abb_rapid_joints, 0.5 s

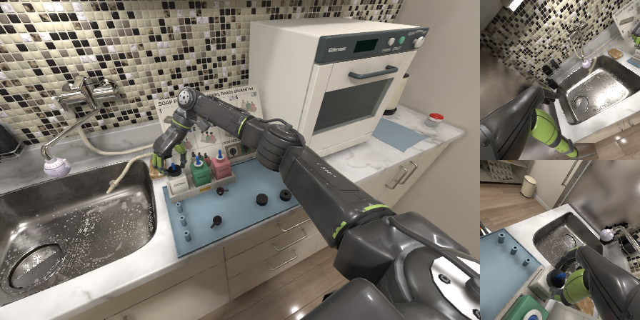R joints 82 14 -69 42 106 -85 -72, 592 -61 979, -1 0 -100, -14 99 0, 36, tips 15 21 125, 24 72 125, 6 72 125, -10 40 66, -21 39 59. L joints 11 107 31 102 105 -91 20, 364 422 1268, 0 0 -100, -100 0 0, 96, tips 15 12 123, 21 -106 124, 4 -106 125, -13 -107 122, -28 -104 102. Torso joints 428. Base. Head -28 41. Camera 98 -38 1405, 66 -36 -66, -47 -88 0
T_ROB_R: MoveAbsJ [81.7,13.6,-69.0,42.3,105.9,-84.7,-71.6], vmax, fine, tool0;
T_ROB_R: g_MoveTo 36.3;
T_ROB_R: Set_thumb [15.1,21.0,124.5];
T_ROB_R: Set_index [24.2,72.2,125.2];
T_ROB_R: Set_middle [6.3,72.4,125.3];
T_ROB_R: Set_ring [-10.0,40.2,65.9];
T_ROB_R: Set_little [-21.4,39.1,59.3];
T_ROB_L: MoveAbsJ [11.1,106.6,31.0,102.4,105.4,-90.7,20.5], vmax, fine, tool0;
T_ROB_L: g_MoveTo 96.0;
T_ROB_L: Set_thumb [15.0,12.0,123.1];
T_ROB_L: Set_index [21.1,-105.6,124.2];
T_ROB_L: Set_middle [4.0,-106.2,125.3];
T_ROB_L: Set_ring [-12.6,-106.9,121.5];
T_ROB_L: Set_little [-28.1,-104.4,102.2];
Set_torso [428.1];
Set_base [0.0,0.0,0.0];
Set_head [-28.0,41.1];

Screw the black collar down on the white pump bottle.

T_ROB_R: MoveAbsJ [82.2,12.2,-68.9,39.5,106.0,-87.1,-75.7], vmax, fine, tool0;
T_ROB_R: g_MoveTo 18.1;
T_ROB_R: Set_thumb [16.2,36.4,121.6];
T_ROB_R: Set_index [23.2,65.8,124.4];
T_ROB_R: Set_middle [6.3,65.3,123.3];
T_ROB_R: Set_ring [-10.0,40.2,62.9];
T_ROB_R: Set_little [-20.4,39.1,56.3];
T_ROB_L: MoveAbsJ [11.1,106.7,31.0,102.4,105.5,-90.7,20.5], vmax, fine, tool0;
